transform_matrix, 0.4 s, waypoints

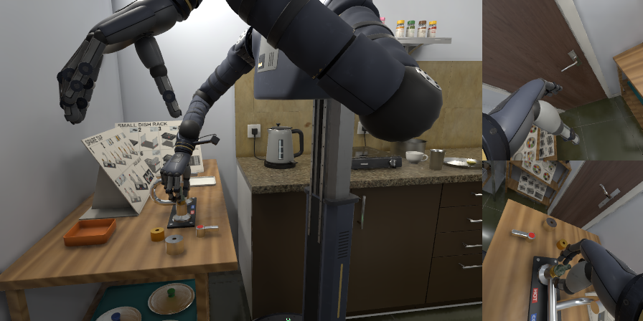R 369 -113 86, 0 0 -100, 64 77 0, 34, tips 15 22 124, 24 71 125, 6 71 126, -10 40 66, -21 39 60. L 494 359 376, 0 0 -100, -100 0 0, 96, tips 15 12 123, 21 -106 124, 4 -106 125, -13 -107 122, -28 -104 102. Base. Camera 491 762 392, -34 -91 -22, -94 35 -1
right matrix: -0.766 0.643 0.001 0.369 0.643 0.766 -0.002 -0.113 -0.002 -0.001 -1.000 0.086; gripper: 0.034; thumb: 0.015 0.022 0.124; index: 0.024 0.071 0.125; middle: 0.006 0.071 0.126; ring: -0.010 0.040 0.066; little: -0.021 0.039 0.060
left matrix: 0.001 -1.000 0.000 0.494 -1.000 -0.001 -0.001 0.359 0.001 0.000 -1.000 0.376; gripper: 0.096; thumb: 0.015 0.012 0.123; index: 0.021 -0.106 0.124; middle: 0.004 -0.106 0.125; ring: -0.013 -0.107 0.122; little: -0.028 -0.104 0.102
base: 0.000 0.000 0.000

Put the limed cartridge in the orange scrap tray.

right matrix: -0.766 0.643 0.001 0.369 0.643 0.766 -0.002 -0.114 -0.002 -0.001 -1.000 0.087; gripper: 0.019; thumb: 0.015 0.029 0.124; index: 0.024 0.063 0.125; middle: 0.006 0.061 0.126; little: -0.021 0.040 0.058
left matrix: 0.001 -1.000 -0.001 0.494 -1.000 -0.001 -0.001 0.360 0.001 0.001 -1.000 0.376
